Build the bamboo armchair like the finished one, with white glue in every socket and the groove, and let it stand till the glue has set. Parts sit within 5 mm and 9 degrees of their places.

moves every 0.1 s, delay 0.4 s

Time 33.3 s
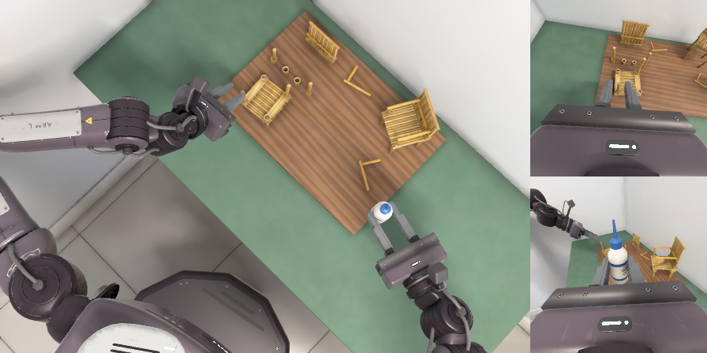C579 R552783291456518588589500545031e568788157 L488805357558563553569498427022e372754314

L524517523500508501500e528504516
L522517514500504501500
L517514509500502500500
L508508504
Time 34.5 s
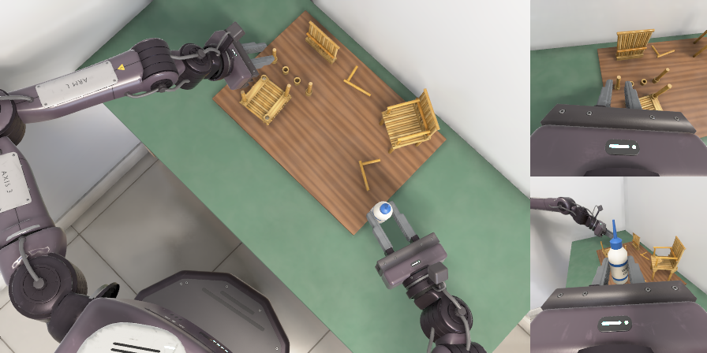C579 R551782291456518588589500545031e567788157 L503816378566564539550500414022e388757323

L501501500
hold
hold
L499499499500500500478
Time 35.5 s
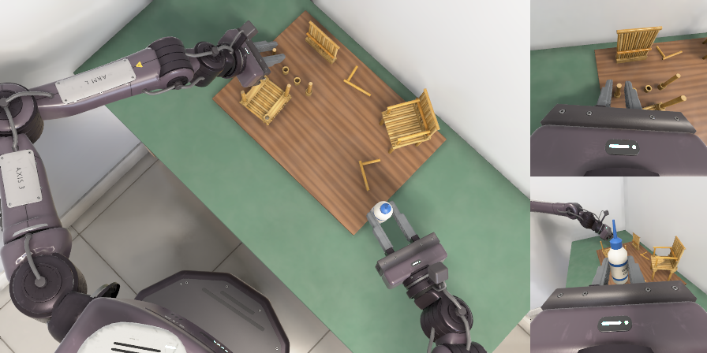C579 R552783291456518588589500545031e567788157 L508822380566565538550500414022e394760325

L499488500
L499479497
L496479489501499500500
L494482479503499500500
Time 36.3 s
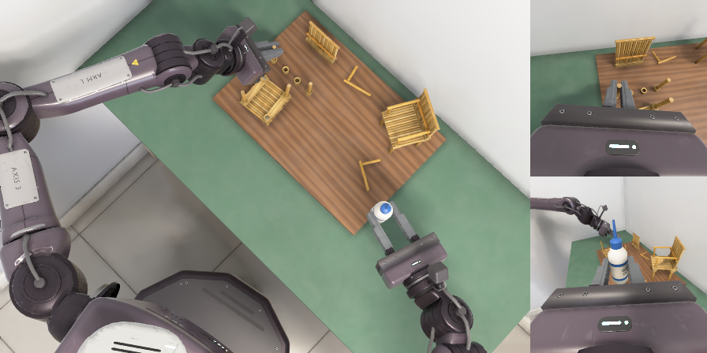C579 R552783291456518588589500545031e567788157 L507813376566564540551502414007e390757324

L498501458502501500500
L499510469501502501500
L499517482
L499517493
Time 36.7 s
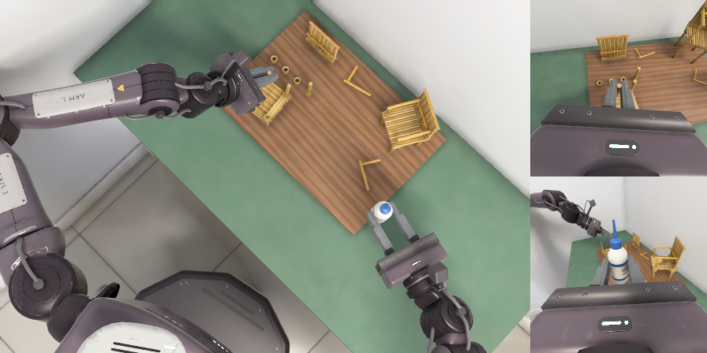C579 R552782291456518588589500545031e567788157 L504807355565562543552504415007e383755321

L499511498
hold
L499500499
hold
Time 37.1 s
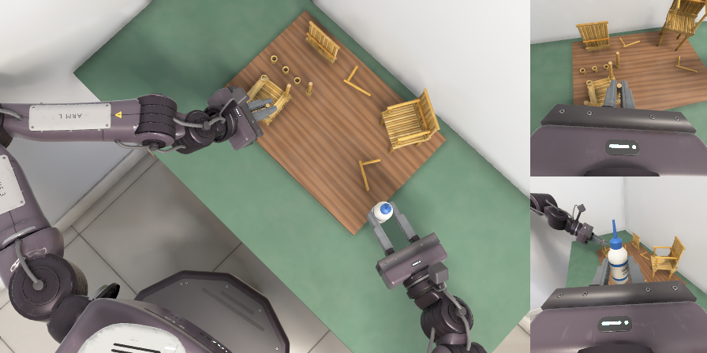C579 R552783291456518588589500545031e567788157 L504813346565563542551506414007e383757320

hold
L500503500501500500500
L500507500501500499500
L499508499
L498507499
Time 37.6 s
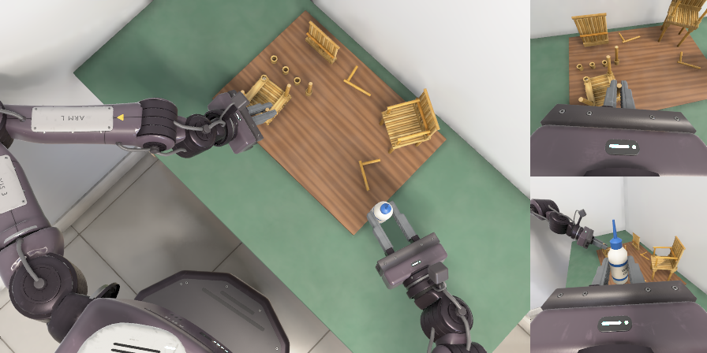C579 R552783291456518588589500545031e567788157 L504814346565563542551505414007e383757320

L500505500
hold
hold
L499501499500500500515
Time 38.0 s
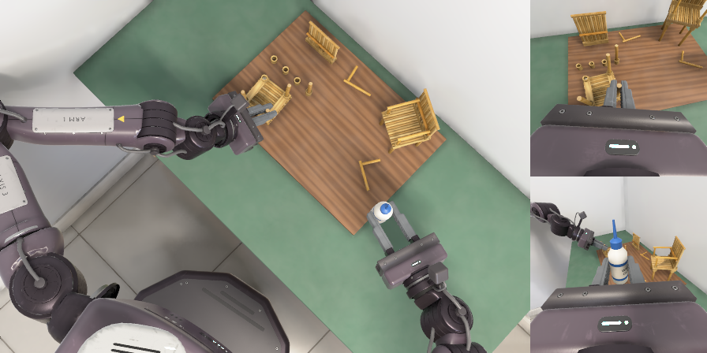C579 R552782291456518588589500545031e567788157 L504817346566562543551506414007e383758320

hold
hold
hold
hold
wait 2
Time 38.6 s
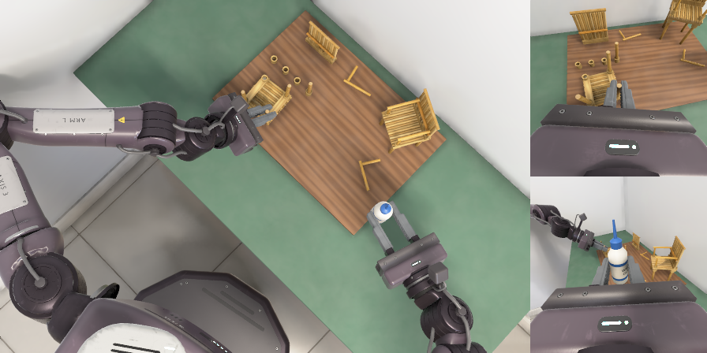C579 R552782291456518588589500545031e568788157 L504817346566562543551506414010e383759320

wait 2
L492492495
L484484490
L480476489
L480471492499499500500
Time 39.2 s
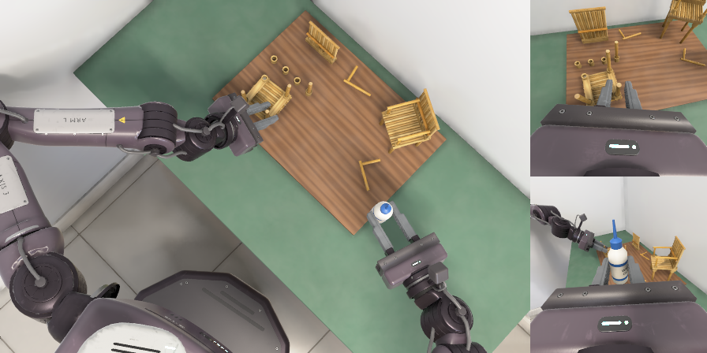C579 R552782291456518588589500545031e567788157 L504817346566562543551506414022e383759320

L485470498
L492471504499497499500
L501479506498493499500
L509490507498489500500
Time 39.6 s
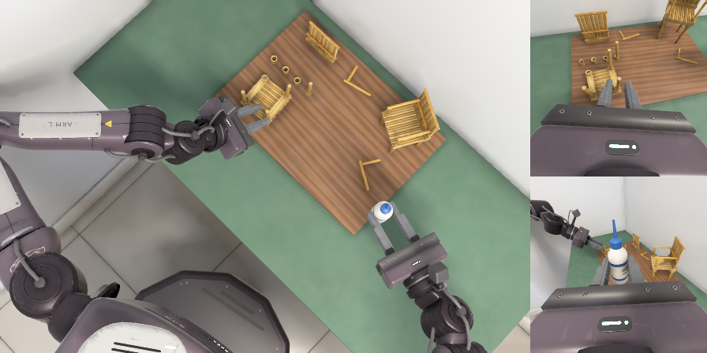C579 R552782291456518588589500545031e567788157 L497808342566562543551505414022e375755316

L520505508498484500500e544498524
L529516509498479500500e564499530
L535520510499476500500
L536519509499474500500
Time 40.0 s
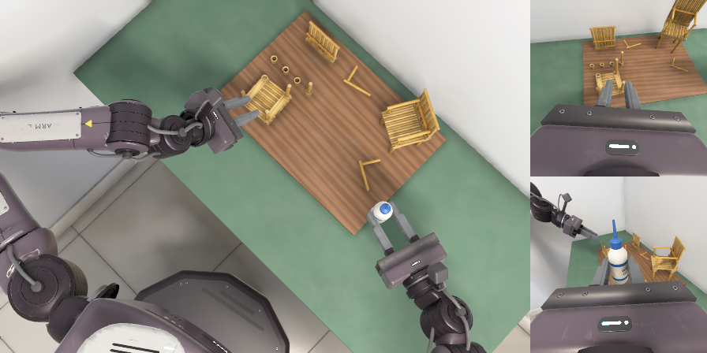C579 R552782291456518588589500545031e568788157 L497799344562562548559503420022e378753318

L534517507499473500500e594504508
L531513506499474500500e590495495
L524510507500480500500e569490490
L516509509500486500500e546489489
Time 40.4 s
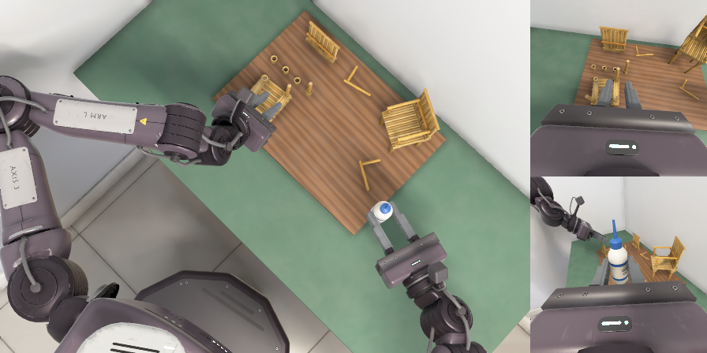C579 R552783291456518588589500545031e568788157 L509806349545564562580501441022e410754329

L508510512500492500500e525490492
L503511513e510495497
L500507508e503498500
L499502502e501499500
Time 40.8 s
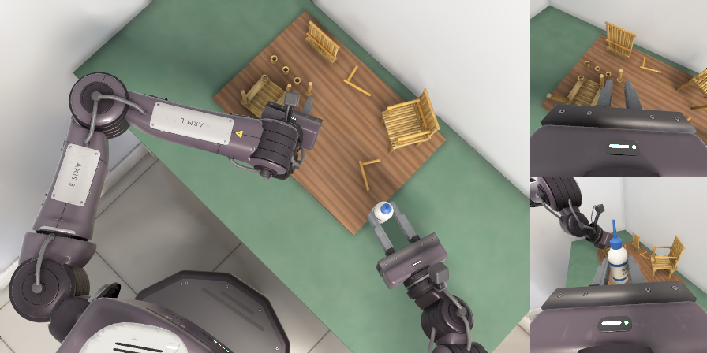C579 R552783291456518588589500545031e567788157 L523812353521564574596500472022e440750325

hold
hold
hold
hold
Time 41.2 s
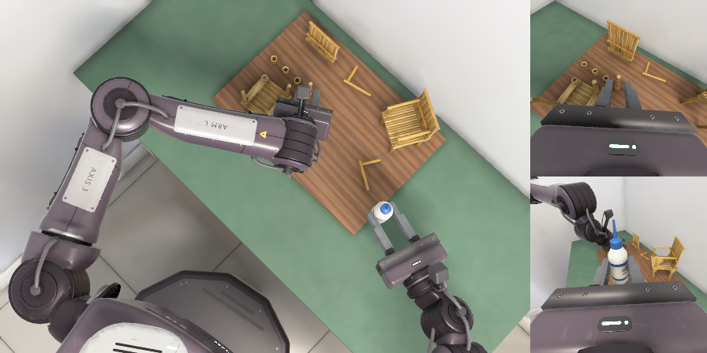C579 R552783291456518588589500545031e567788157 L524816357519564574597500475022e442748325

hold
L498500500
hold
L498499499
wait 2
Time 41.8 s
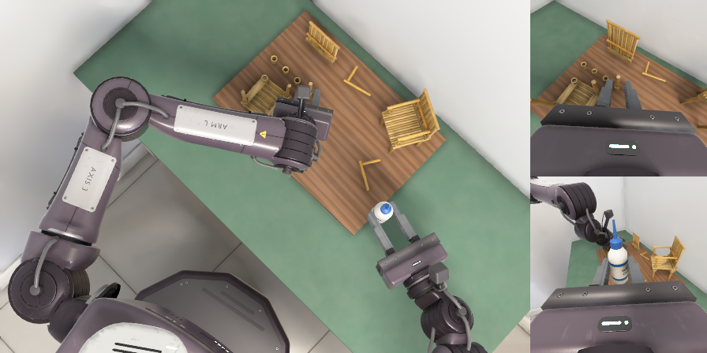C579 R552783291456518588589500545031e567788157 L524816356519564574597500475022e442748325

L500505507
L502511514
L502513516
L502510513
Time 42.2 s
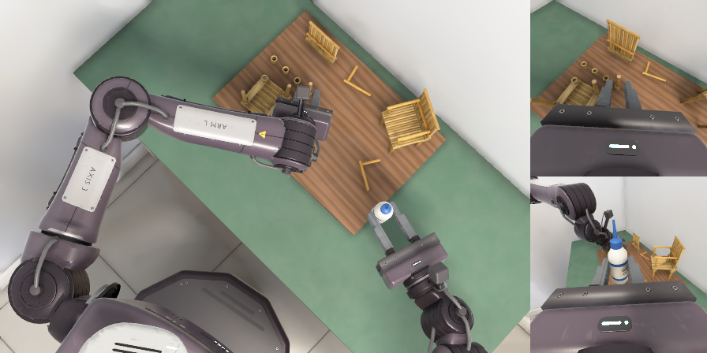C579 R552783291456518588589500545031e567788157 L524816356519564574597500475022e442748325

L501505507
hold
hold
hold
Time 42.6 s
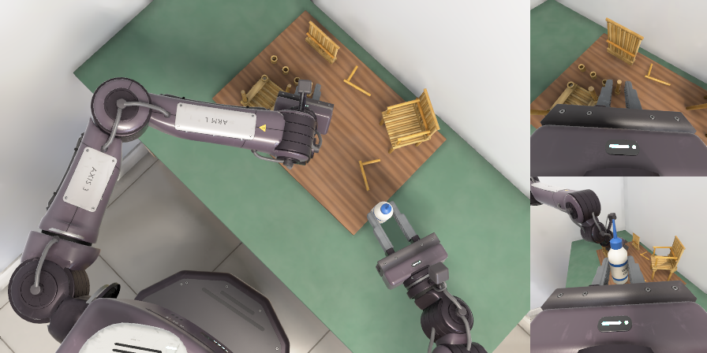C579 R552783291456518588589500545031e567788157 L525820362519564574597501475022e442750325

hold
L498500500500500500478
hold
hold
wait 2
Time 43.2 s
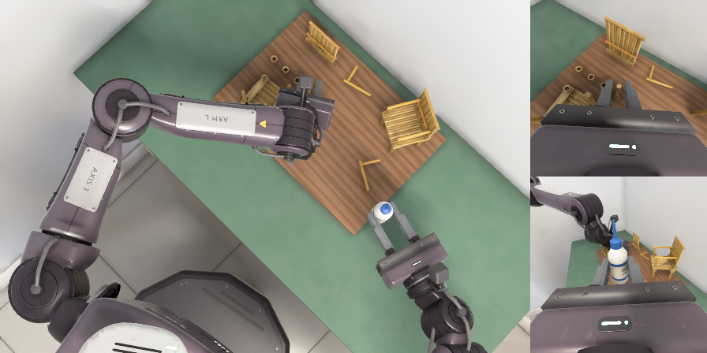C579 R552783291456518588589500545031e567788157 L525821363519564574597500475022e442751325

hold
hold
hold
L499492499
L499481499
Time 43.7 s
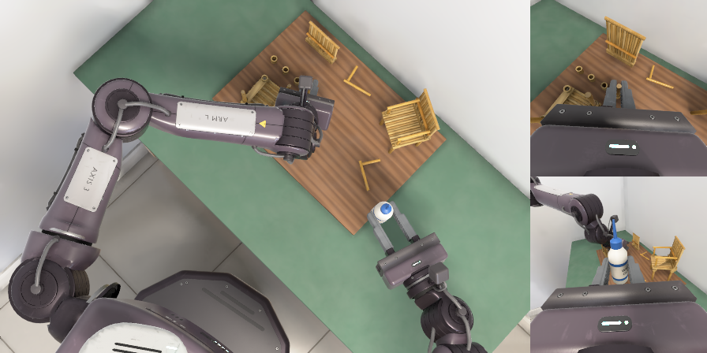C579 R552783291456518588589500545031e567788157 L525821363519564574597500475007e442751325

L497476500
L493477502499499499500
L486475508498499499500
L477469515497500500500
L471465518
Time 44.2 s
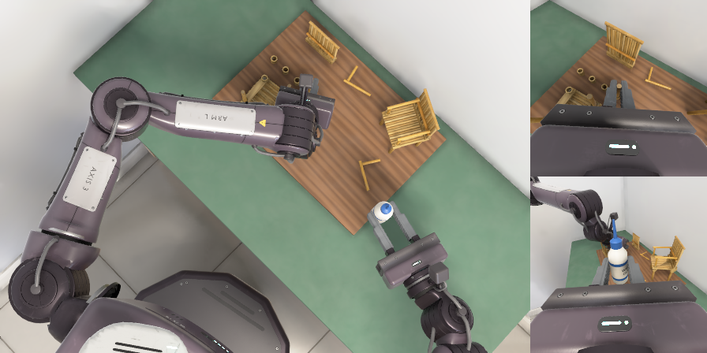C579 R552783291456518588589500545031e567788157 L525815363519564574597500475007e441748325

L469465519498500500500e468483503
L471478514498500500500e472481500
L475496506498500500500e478489500
L479515499e481501501
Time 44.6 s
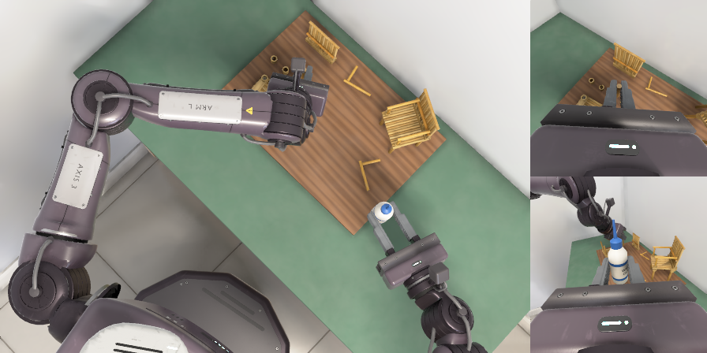C579 R552783291456518588589500545031e567788157 L518804368519567572597499475007e430742327

L480532493
L484537491
L491531495
L497519498499500500500
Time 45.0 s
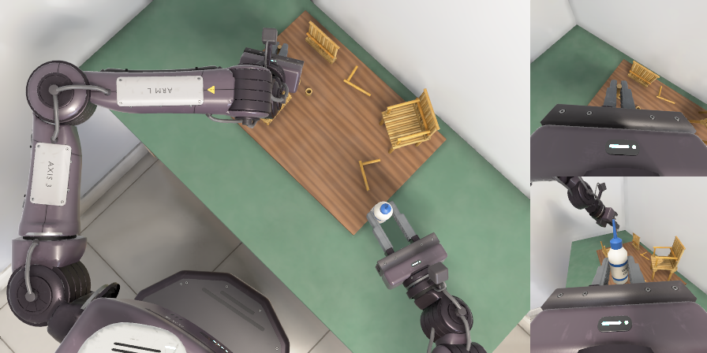C579 R552782291456518588589500545031e567788157 L507798373519568570597498475007e419737328

L499508499
L499501499
hold
hold
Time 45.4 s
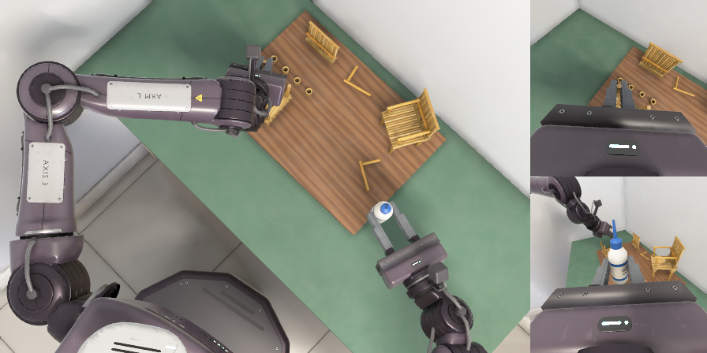C579 R552783291456518588589500545031e567788157 L501813370519569570597499475007e417743328

hold
L500501500
L500502499501500500500
L499504499
L499506499
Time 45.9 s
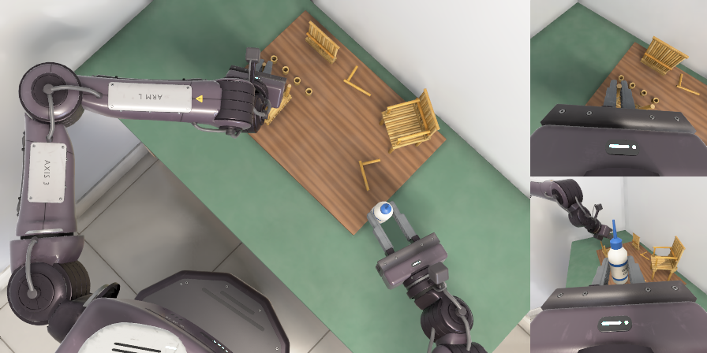C579 R552783291456518588589500545031e567788157 L501813370519569570597498475007e416743328

L499507500
L499506500
L499503499
hold
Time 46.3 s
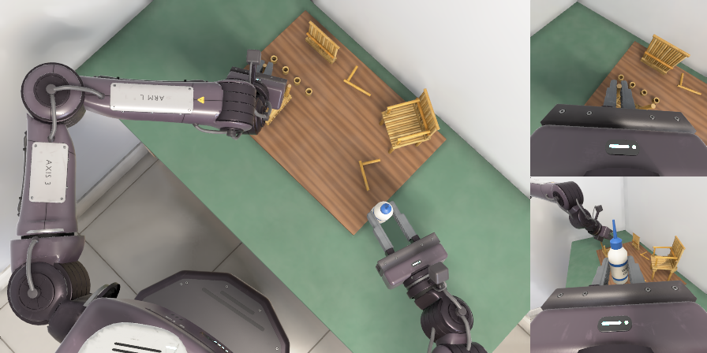C579 R552783291456518588589500545031e567788157 L502816370519569570597499475007e417744329

hold
hold
L499501499499500500515
hold
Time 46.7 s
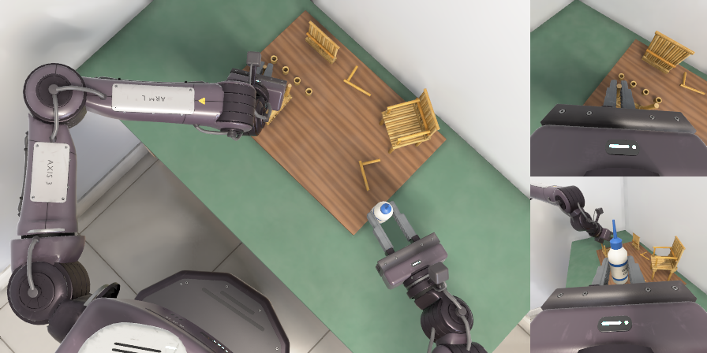C579 R552783291456518588589500545031e567788157 L502817370519568571597499475007e417745329

hold
hold
L499499500
hold
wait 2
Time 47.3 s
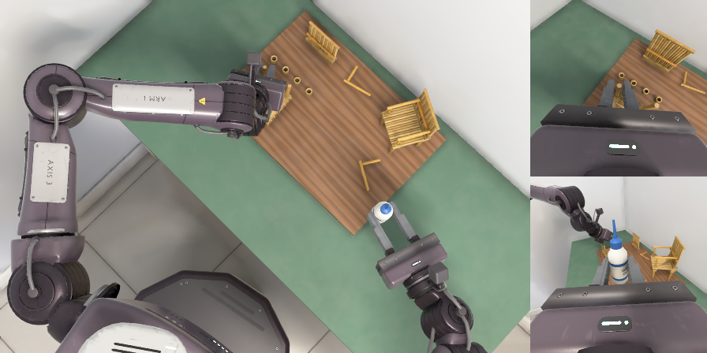C579 R552783291456518588589500545031e567788157 L502818370519569570597499475022e417745329

R489505506 L496491491
R477511514 L494483484
R465516521 L493481483501501500500
R457521527e495528530 L492483486501504500500
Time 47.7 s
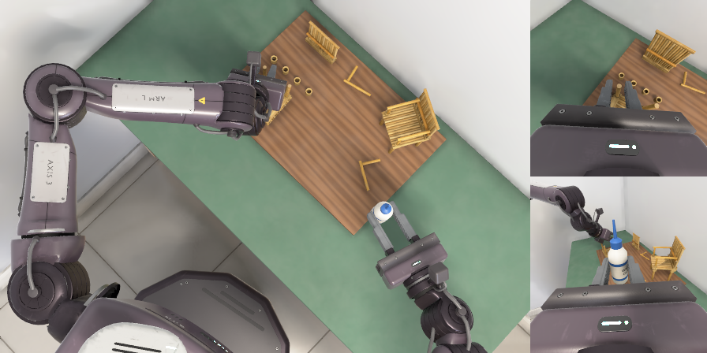C579 R552782291456518588589500545031e567788157 L502817370519569570597499475022e417745329

R454523530e490534535 L488486494500510500500
R452523530e486533536 L483488503501516500500
R451523530 L477486507502522499500
R452523531 L474484508502527499500
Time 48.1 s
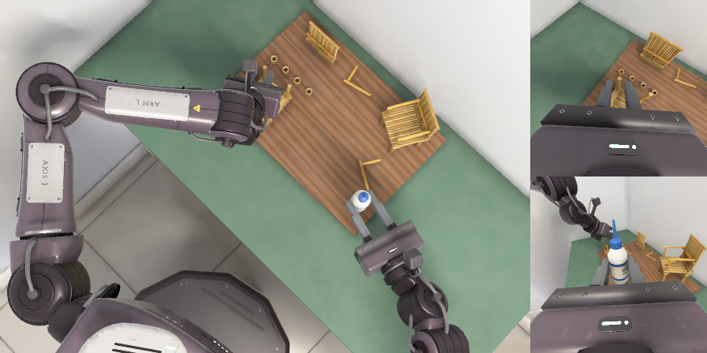C579 R538790300456518588589500545031e567795165 L499810363521568570596499472022e414742328

R452524530 L474482508502528499500
R453524530 L477483507502527498500
R455525530 L483486504502521498500
R456524529e468520532 L488491502502514499500
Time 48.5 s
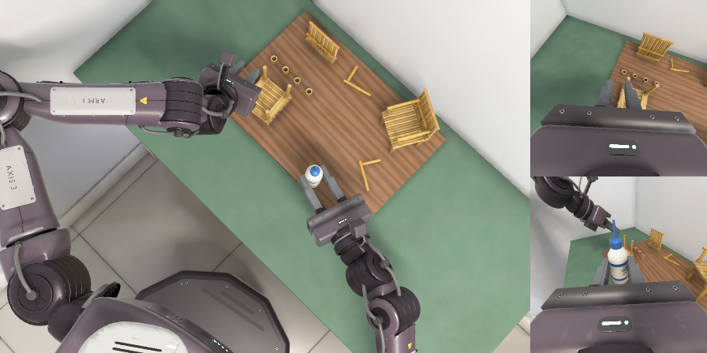C579 R518800314455518588589500545031e560809181 L490804366542567561583500444022e386744322

R461522525e469516527 L495495501501507499500
R469519520
R482520511
R493521503
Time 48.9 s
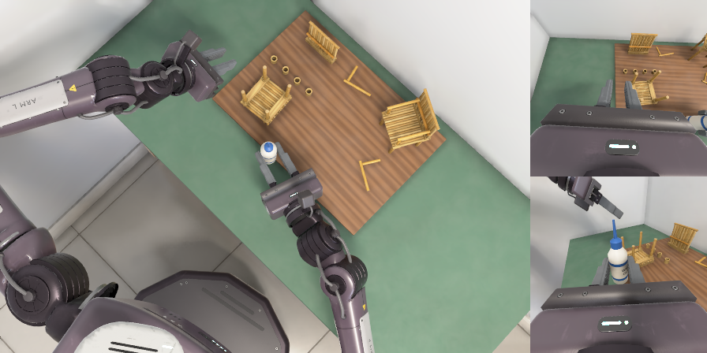C579 R495812329455518588589500545031e547818195 L482799369561564546560500420022e369748311

R498518499 L500499498
R500511499
R500505499
R501501499
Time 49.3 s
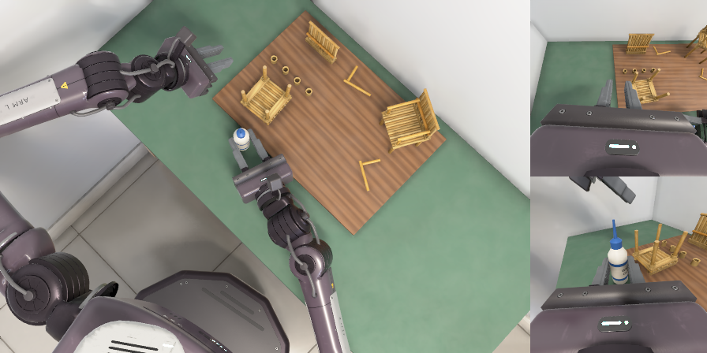C579 R488821334456518588589500545031e540821200 L482799369562564546560500420022e368748311

hold
hold
hold
L501499498
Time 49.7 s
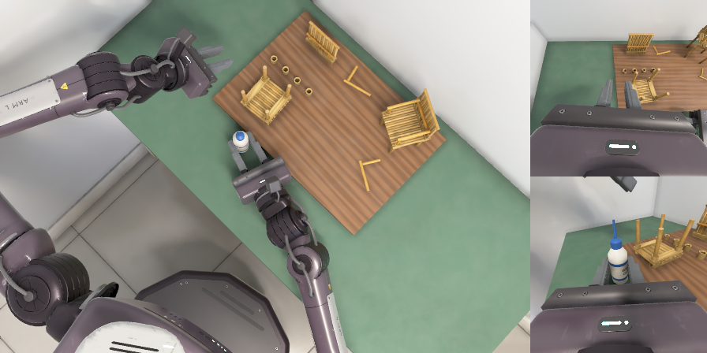C579 R488824334455518588589500545031e540821200 L481799369562564546560500420022e368748310

L502499498
L503499498
hold
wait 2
R500501499500500500515
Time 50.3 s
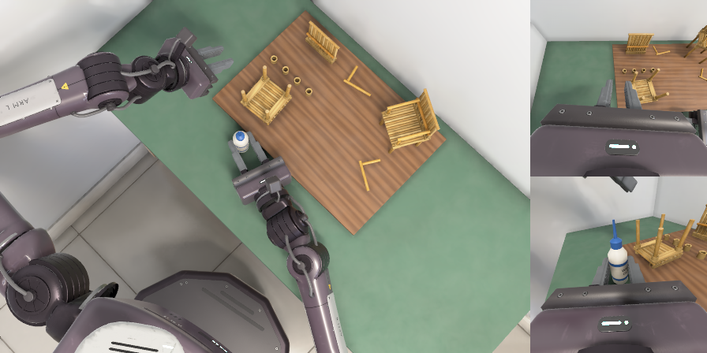C579 R488824334455518588589500545031e540821200 L482799368562564546560500420022e369748311

hold
hold
hold
hold
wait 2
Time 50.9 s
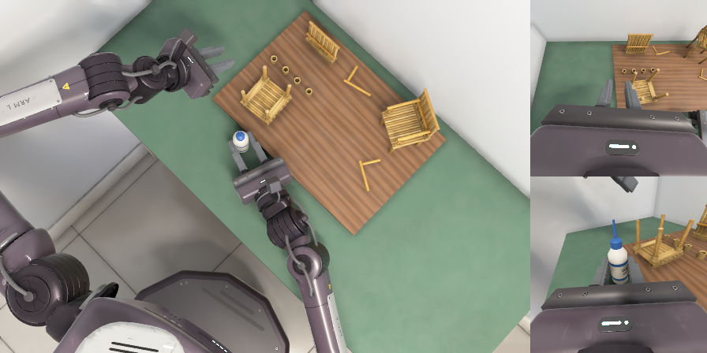C579 R488824334455517588589500545031e540821200 L482799368562564546560500420022e369748311

hold
R503498495
R508496485
R511494477
R511495476
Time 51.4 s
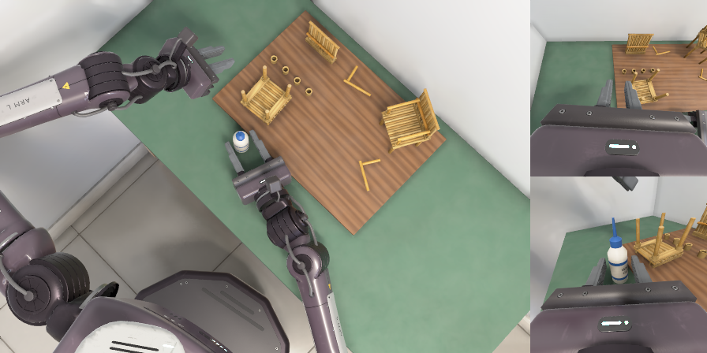C579 R488824334455518588589500545046e540821200 L482799368562564546560500420022e369748311

R509495481
R504497490500500500500
L499500499500500501500
hold
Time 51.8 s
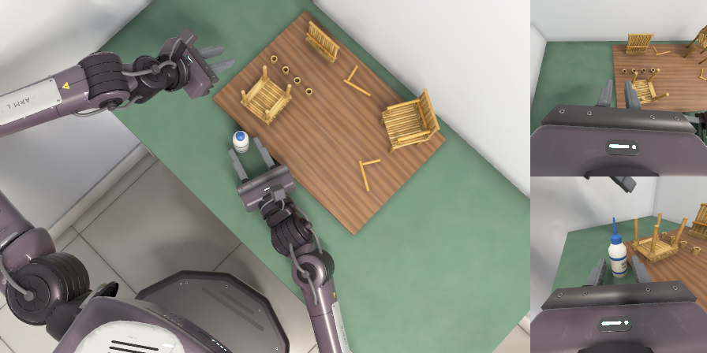C579 R492822326456518588589500545046e544820192 L482798368562564546560500420022e369748311

L501498499
hold
hold
R502499499
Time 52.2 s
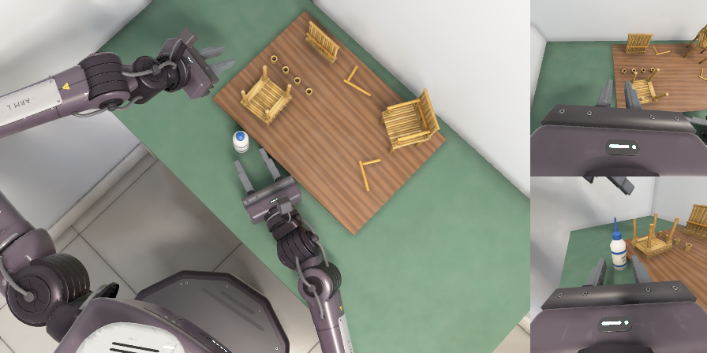C579 R493822324456518588589500545046e545820190 L482799368561565546560500420022e369748311

hold
hold
hold
R508499503498497499540e505497510
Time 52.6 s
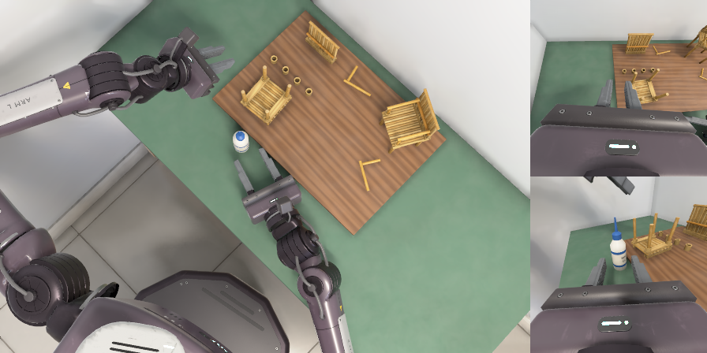C579 R493822324456518588589500545046e545820190 L482798368561565546560500420022e369748311

R516498509495493497540
R524496516492490495540 L500500499
R530496521489487493540
R530496525489485492540
R527497527489484491527
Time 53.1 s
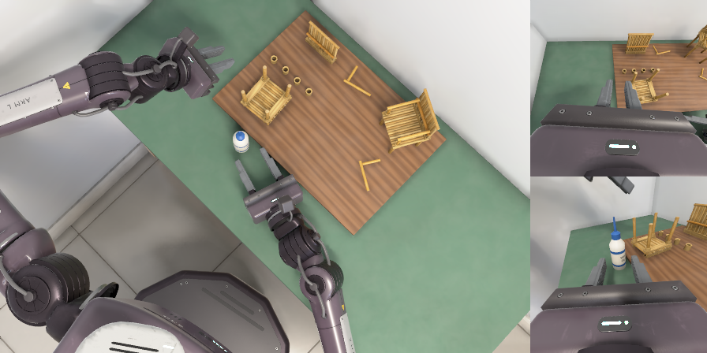C579 R496821326452522585587500550046e548818194 L482798368561564546560500420022e369748311

R520498525490486491500
R515497523492489492500
R507499519495491494500
R500502516497494496500
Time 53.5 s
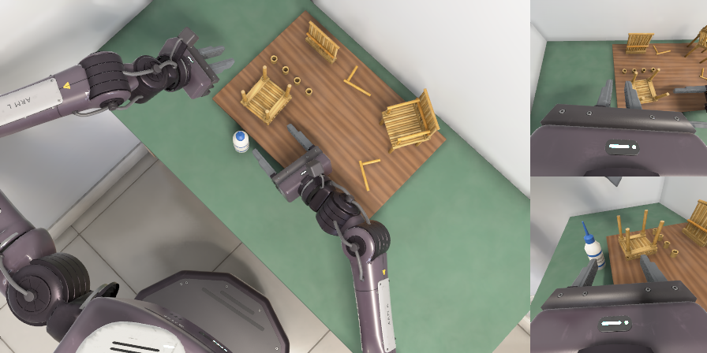C579 R507821336440538570576500565092e559804217 L482799369561565546560500420022e369748311

R493507512
R490508509
R494505505500500500500
hold
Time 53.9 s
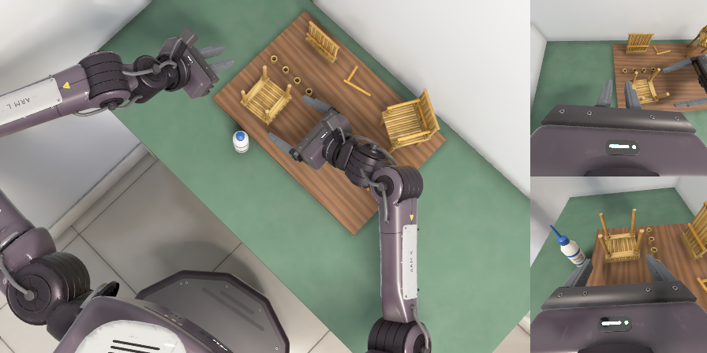C579 R512821347434552554564500577098e560791235 L482799369561565546560500420022e369748311

hold
hold
R500499498
hold
